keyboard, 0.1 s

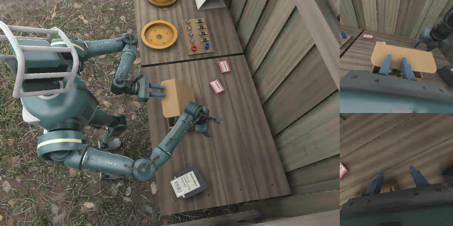R 188 1051 381, 43 90 -2, -9 2 -100, 70. L -30 973 532, 94 35 6, 6 1 -100, 28. Base. Camera 1171, 0 92 40, 100 0 0

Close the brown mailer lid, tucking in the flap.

R> a5 w24 q3 j3
